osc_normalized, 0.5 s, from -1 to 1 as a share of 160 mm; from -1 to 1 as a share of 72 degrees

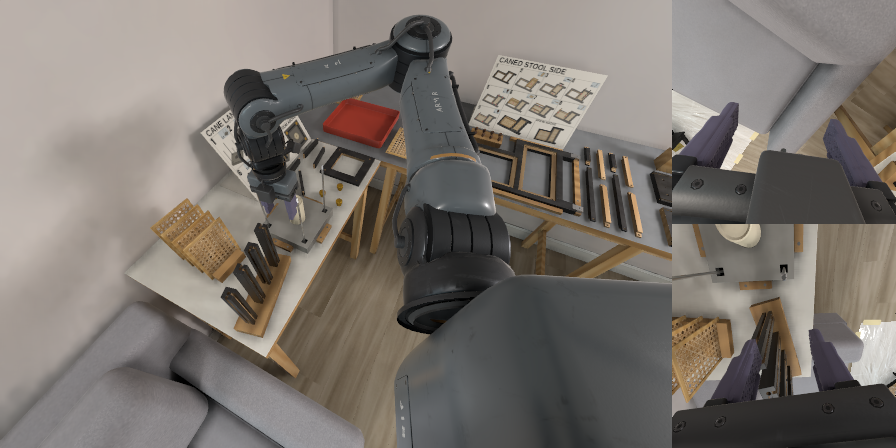R 330 -473 276, 0 0 -100, -97 25 0, 52. L 634 97 176, 0 0 -100, 0 -100 0, 94. Base. Head -86 55. Camera 165 -72 794, 4 -58 -82, -100 -7 0

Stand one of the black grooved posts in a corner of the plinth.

[0.315, 0.140, -0.055, -0.001, -0.002, 0.062, -0.11, 0.000, 0.000, 0.000, 0.000, 0.000, 0.000, -1.00, 0.000, 0.000, 0.000, 0.000, 0.000]
